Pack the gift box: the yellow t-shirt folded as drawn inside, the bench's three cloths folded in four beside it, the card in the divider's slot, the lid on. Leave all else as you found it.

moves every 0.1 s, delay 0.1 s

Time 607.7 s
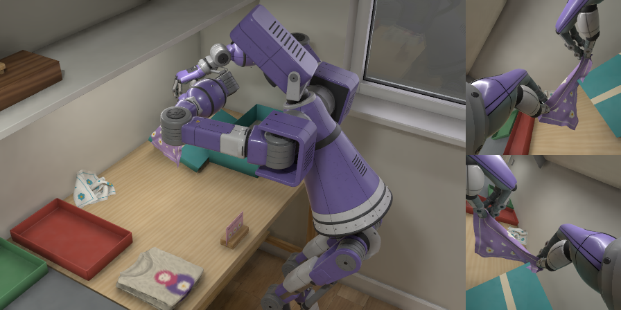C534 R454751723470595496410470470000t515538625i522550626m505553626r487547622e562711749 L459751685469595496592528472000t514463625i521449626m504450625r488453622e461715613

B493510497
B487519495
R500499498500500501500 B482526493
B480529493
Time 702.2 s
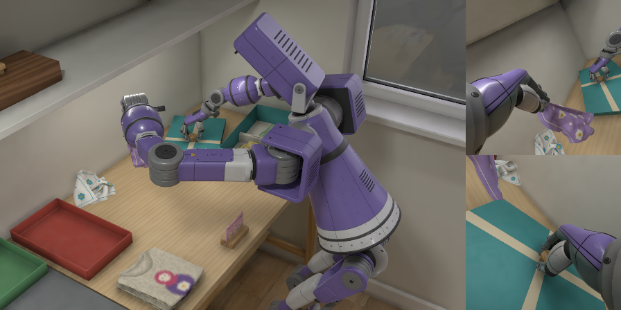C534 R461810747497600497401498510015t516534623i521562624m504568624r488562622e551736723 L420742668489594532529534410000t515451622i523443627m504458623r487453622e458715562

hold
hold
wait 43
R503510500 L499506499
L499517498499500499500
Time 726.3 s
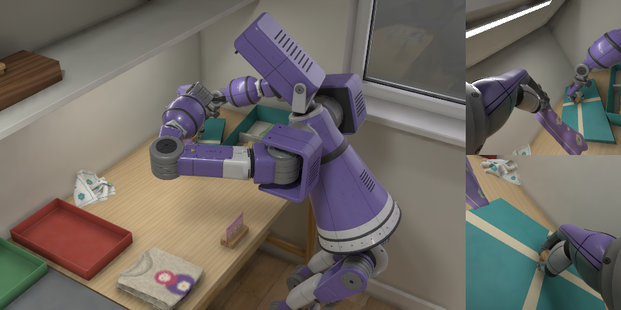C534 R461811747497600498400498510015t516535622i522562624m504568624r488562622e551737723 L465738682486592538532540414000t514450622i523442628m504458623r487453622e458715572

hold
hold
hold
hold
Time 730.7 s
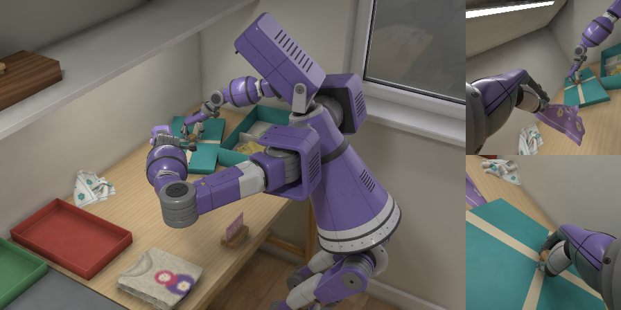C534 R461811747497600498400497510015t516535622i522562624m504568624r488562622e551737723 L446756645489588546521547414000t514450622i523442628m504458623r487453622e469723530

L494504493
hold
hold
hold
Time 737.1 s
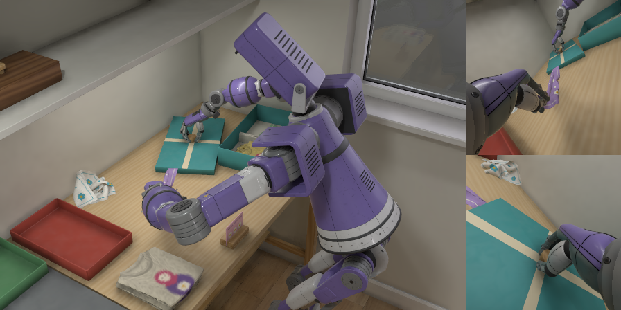C534 R461811747497600498400497509015t516535622i522562624m504568624r488562622e551737723 L441797622494595529521530407000t514446621i524439628m504460622r487453622e475731523

R503510501 L500516498
L500516497497499499500
R503509501 L500516497
L500516498497500499500
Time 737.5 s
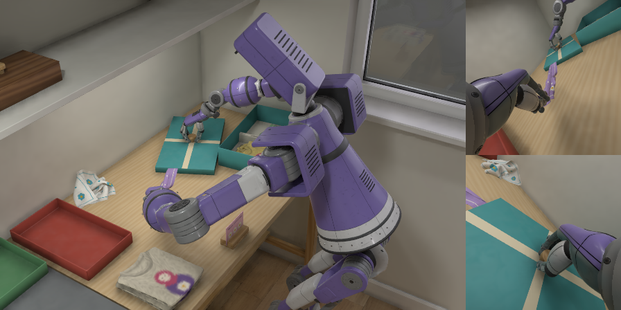C534 R461811747497600498400497509015t516535622i522562624m504569624r488562622e551737723 L441803622494596527521528406000t514446621i524439628m504460622r487453622e474731524

R503508501 L500516498
L500516498498500499500
R503507501 L500516498498500499500
R503506501 L500515498497500499500
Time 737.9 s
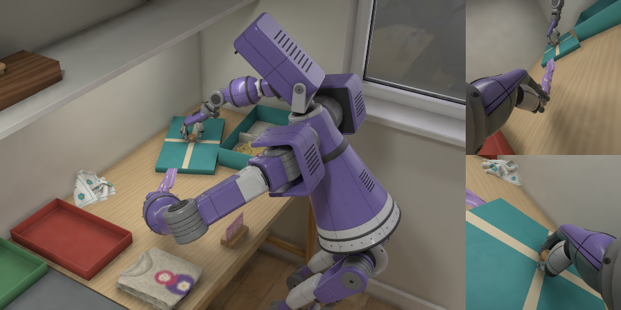C534 R461811747497600498400497509015t516535622i522562624m504569624r488562622e551737723 L442808622494597525521526406000t514446621i524439628m504460622r487453622e473733526

L500514498
L500511498
R503505501 L500509498
hold
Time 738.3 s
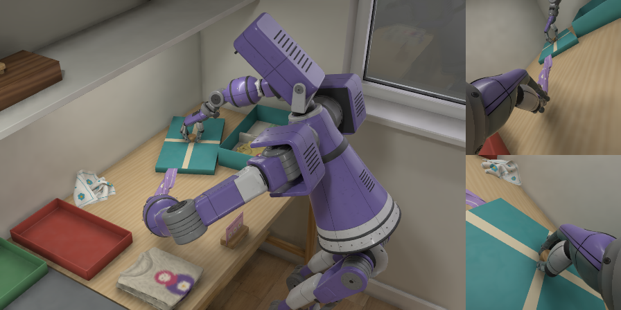C534 R461811747497600498400497509015t516535622i522562624m504569624r488562622e551737723 L442813622495597524521524405000t514446621i524439628m504460622r487453622e472735528

hold
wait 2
R503504501 L501503498
R503502501499501499500
R503499501498501500500 L501503499
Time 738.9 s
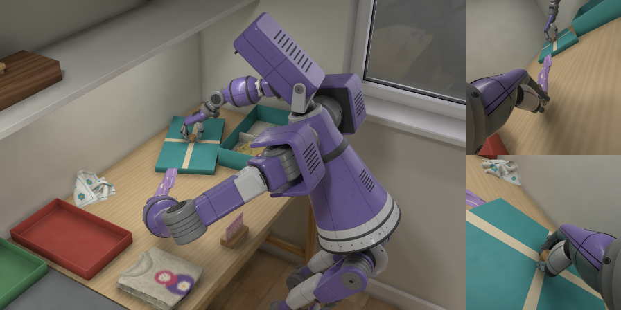C534 R461811747497600498400497509015t516535622i522562624m504569624r488562622e551737723 L441813622495597524522524405000t514446621i524439628m504460622r487453622e472736528

R502496502498500500500 L502503499
R501493502498500500500
R500492501497500501500
R500492501496501501500
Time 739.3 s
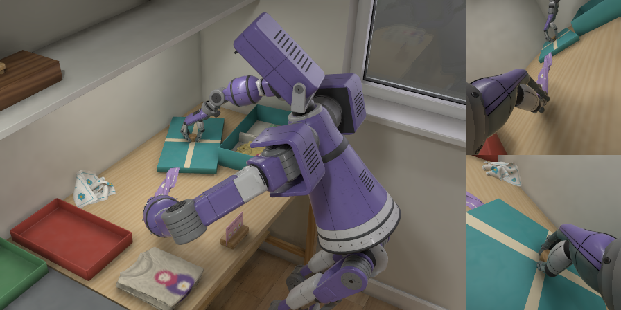C534 R462810747497600496400498509015t515535622i522562624m504569624r488562622e552736724 L442814622495597523522524405000t514446621i524439628m504460622r487453622e472736528

R501492501496501501500 L501503499
R500491500497500501500
R500491500496500501500
R500492500496501501500
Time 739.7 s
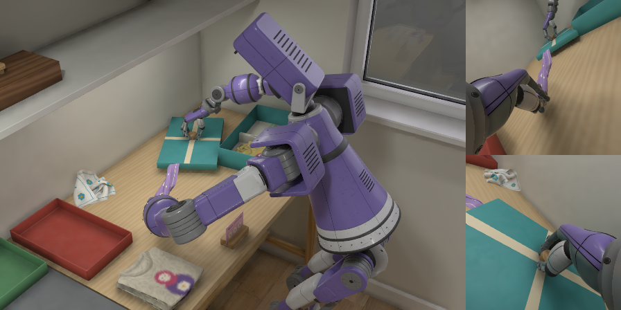C534 R462807746496600492400497509015t515535622i522562624m504569625r488562622e553736724 L442814623495597523521524405000t514446621i524439628m504460622r487453622e472736529

R500492500496501501500
R500492500496500501500 L501502498
R501492500496500501500 L501502499
R501492500496501501500 L501503500
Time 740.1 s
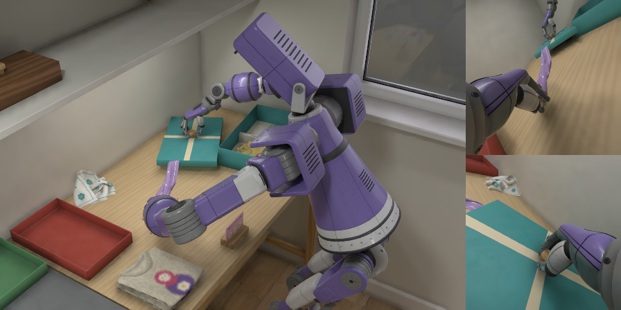C534 R461804745495599486400496509015t515535622i522562624m504569625r488562622e553736724 L442814623495597523522524405000t514446620i524440628m504460622r487453622e472736529

R501491501496501501500 L501503500
R500492501496500501500 L500502500
R500493501496500501500t505525489m500490497 L500502500
R500494500 L501502500499500500500
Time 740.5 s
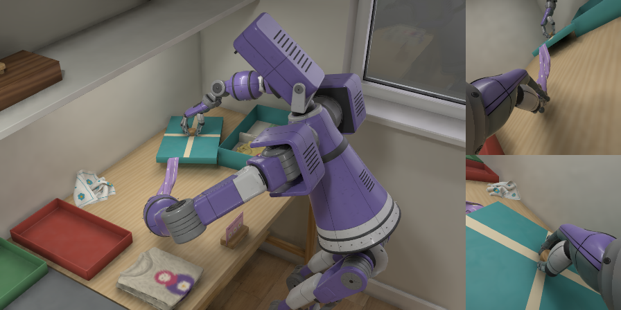C534 R462801745494598482401496509015t515535622i522563624m504569624r488562622e553736724 L442814623495597523522524405000t514446621i524440628m504460622r487453622e471736529

R501495501498501500500
R501496501498501500500
Re499496501
hold
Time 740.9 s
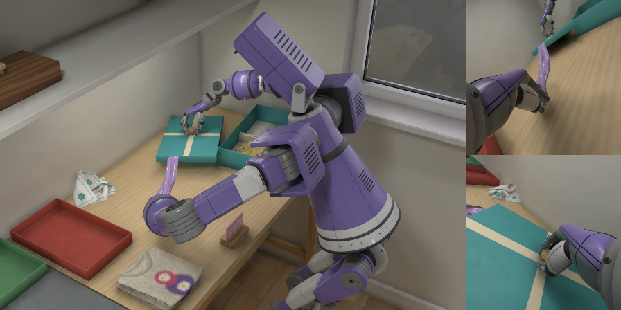C534 R462800745494598479401496509015t515536622i522563625m503569624r488562622e553736724 L442814624495597523522523405000t514446621i524440628m504460621r487453622e471736530

R500498501
hold
hold
R500496500 L500501501
R500494500498500501500 L501501502
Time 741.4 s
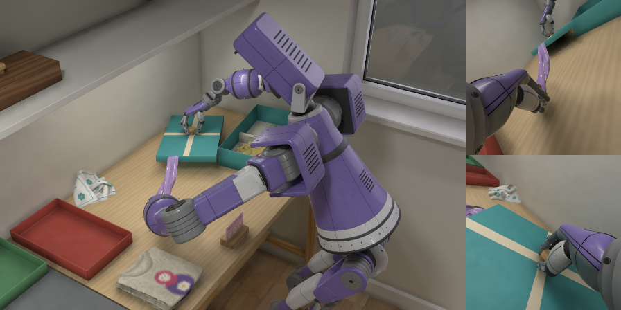C534 R462800745494597478401496509015t515536622i522563625m503569624r488562622e553735724 L442814624495597523521523405000t514446621i524440628m504460621r487453622e471736530

R500492500 L503500503
R500491500497501501500 L504500504
R501490499497501501500 L504500504
R501489499496500502500 L504501505
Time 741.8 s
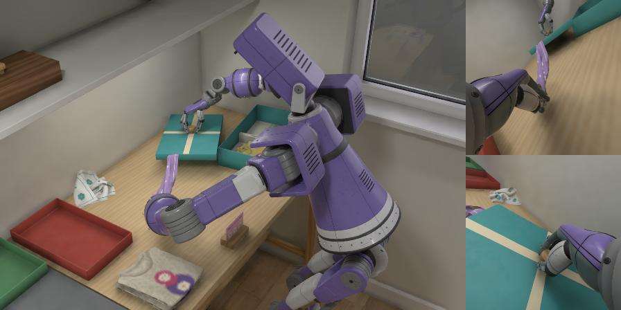C534 R461798744493597477401495509015t515536622i522563625m503569624r488562622e553734725 L443814625495597523522523405000t514446621i524440628m504460621r487453622e471736530

R500489498 L504500505
R499489498497500502500t506525490i498484494 L504500505
R499489498496500501500 L503500505
R500489499496501501500 L503500505
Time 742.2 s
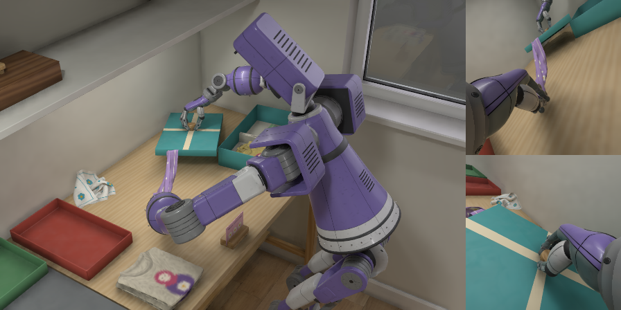C534 R461794743491596473401494509015t515536622i522563625m503569624r488562622e555733726 L445814627495597523522523405000t514446621i524440628m504460621r487453622e471738531

R500489499497501501500 L503500505
R500489498497500502500 L503500505
R500489498497500502500 L502500506
R500489498497500501500 L501501506
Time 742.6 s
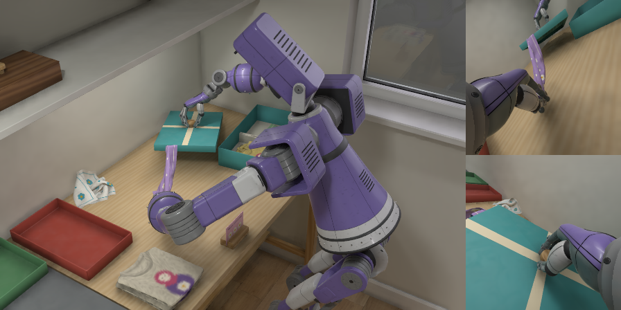C534 R461790743491595470401493509015t515536622i522563625m503569624r488562622e555732726 L446814629495597523522523405000t514446621i524440628m504460621r487453622e471739532

R500489499497500501500 L500501506
R500489498497500501500 L499500506
R500489498497500501500 L499500507e496500507
R499489498497500502500 L499500507
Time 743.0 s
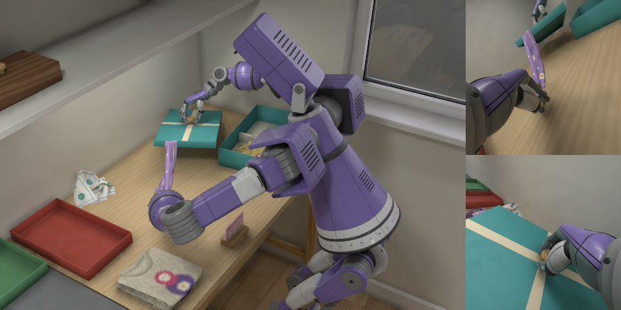C534 R461786742489594467401492509015t515536623i522563625m503569624r488562622e556731727 L446814632495597523522523405000t514446621i524440628m504460622r487453622e470741534

R500490499497500502500 L499500508
R500490499497500501500 L500500507
R500490499497500501500 L500500508
R500491498497500501500t507525489i498483493r500501500 L500500508
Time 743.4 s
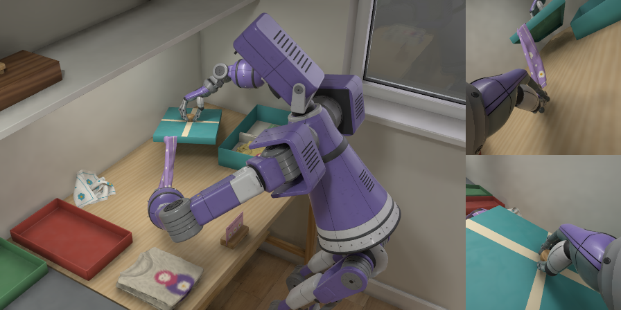C534 R461782741488593464401491509015t515536623i522563625m503569624r488562622e557730727 L446814636495597523521523405000t514446620i524440628m504460622r487453622e469741537

R500491499497500501500 L500501508
R500490499497500501500 L500501509
R500491499497500502500 L500501509
R500491499 L500500509
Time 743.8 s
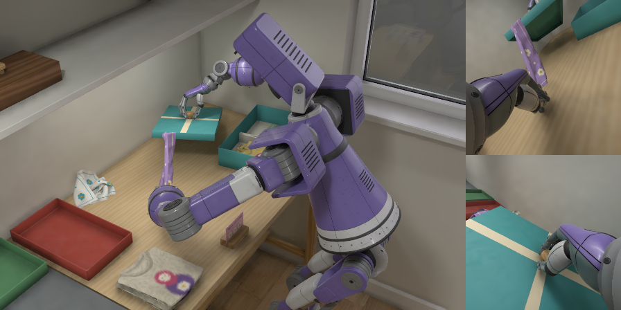C534 R461778740487592462401490508015t515536622i521564625m503569624r488562622e557729727 L446814639495597523522523405000t514446620i524440628m504460621r487453622e468743539

R500491499497500501500e498495501 L500500509
R499491499497499501500 L500500510
R499492499 L500500509
R500494499498500501500 L500500509
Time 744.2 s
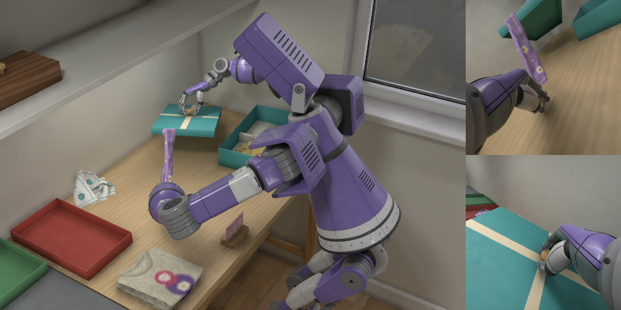C534 R461775740487591460401489508015t515536622i521564625m503569624r488562621e557728727 L446814643495597523521523405000t514446620i524440628m504460621r487453622e467744542

R501494499 L500500507
R501495500498500501500 L500500505
R500496500498500501500
hold
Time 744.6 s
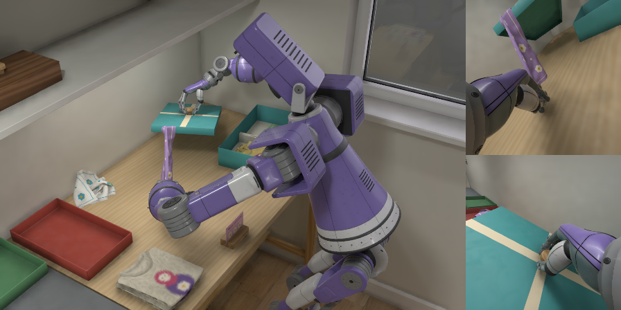C534 R461773739486590459401488507015t516536622i521564625m503569624r488562621e557727727 L446814646495597522522523405000t514446620i524440628m504460621r487453622e467745545

hold
R500499500
hold
L500501500
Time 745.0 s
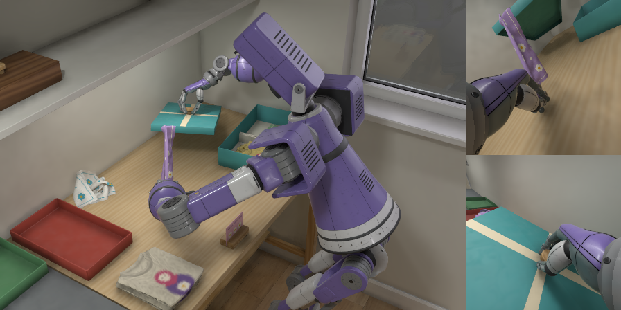C534 R460773739486590458401488507015t516536622i521564625m503569624r488562621e557727727 L446814647495597523522523405000t514446620i524440628m504460621r487453622e467745545

hold
hold
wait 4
R500503501500501500500i499482493r499502501 L498499498499499500500
R501508502501501499500 L494498496499497500500
